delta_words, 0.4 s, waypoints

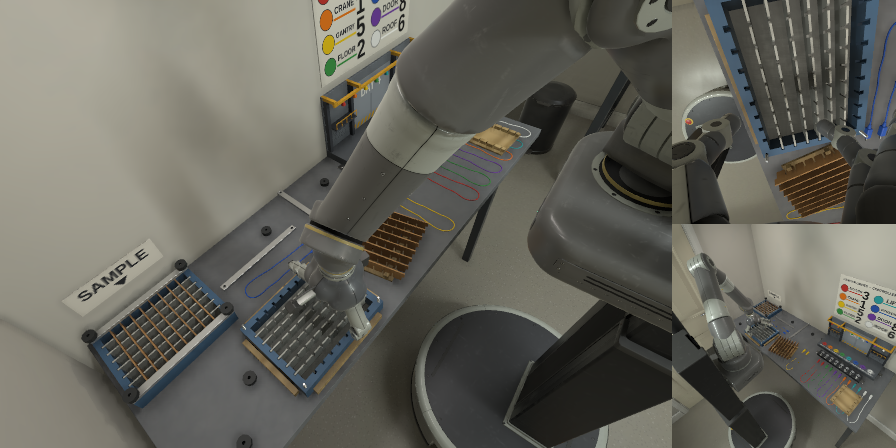R -46 666 339, -6 99 10, -56 -12 82, 96, tips 0 -67 176, 30 125 157, 0 53 178, -30 121 160. Base. Camera 1556, -6 77 64, 100 7 0

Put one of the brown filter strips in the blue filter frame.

R right 13 away 27 cw 12 close 31t500515500i500500500m500481500r500503497
